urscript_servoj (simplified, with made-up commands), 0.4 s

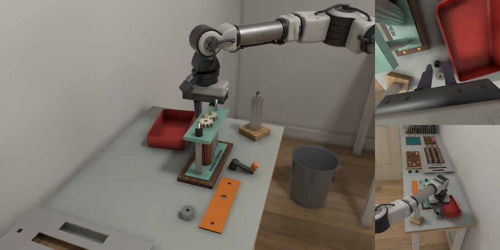R joints 38 98 -92 88 -82 88 -50, 801 58 31, 0 0 -100, 99 16 0, 26. Torso joints 533. Base. Camera 449 726 451, 46 -74 -49, -86 -51 -2
servoj([0.6677, 1.7099, -1.6095, 1.5384, -1.4286, 1.5391, -0.8664])
rq_move(195)
set_torso([0.533])
set_base([0.000, 0.000, 0.0000])

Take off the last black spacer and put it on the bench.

servoj([0.6449, 1.8149, -1.5163, 1.5058, -1.3288, 1.6429, -0.8561])
set_base([0.000, 0.000, 0.0001])
